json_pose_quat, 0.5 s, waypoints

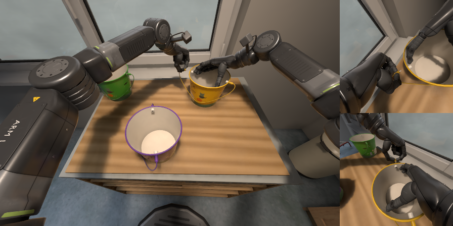R 683 -66 123, -35 46 -82, 79 62 0, 96, tips 13 -12 121, 21 123 113, 4 120 115, -12 123 111, -28 116 93. L 753 36 126, -8 -17 -98, -90 45 0, 0, tips 19 -37 106, 19 -54 108, 6 -45 62, -11 -43 56, -22 -42 51. Base. Head 9 34. Camera 230 13 461, 61 12 -78, 14 -99 -4
{"right": {"position": [0.683, -0.066, 0.123], "rotation": [0.271, -0.417, -0.857, -0.134], "gripper": 0.096, "thumb": [0.013, -0.012, 0.121], "index": [0.021, 0.123, 0.113], "middle": [0.004, 0.120, 0.115], "ring": [-0.012, 0.123, 0.111], "little": [-0.028, 0.116, 0.093]}, "left": {"position": [0.753, 0.036, 0.126], "rotation": [0.078, 0.524, -0.847, 0.050], "gripper": 0.000, "thumb": [0.019, -0.037, 0.106], "index": [0.019, -0.054, 0.108], "middle": [0.006, -0.045, 0.062], "ring": [-0.011, -0.043, 0.056], "little": [-0.022, -0.042, 0.051]}, "base": [0.000, 0.000, 0.000], "head": [0.149, 0.601]}

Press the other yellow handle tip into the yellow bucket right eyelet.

{"right": {"position": [0.682, -0.063, 0.115], "rotation": [0.265, -0.449, -0.842, -0.141], "thumb": [0.015, -0.030, 0.112], "index": [0.021, 0.123, 0.112], "middle": [0.004, 0.125, 0.113], "ring": [-0.012, 0.126, 0.109], "little": [-0.030, 0.122, 0.088]}, "left": {"position": [0.752, 0.035, 0.127], "thumb": [0.019, -0.047, 0.101], "index": [0.021, -0.044, 0.100], "ring": [-0.010, -0.043, 0.056], "little": [-0.021, -0.041, 0.051]}}
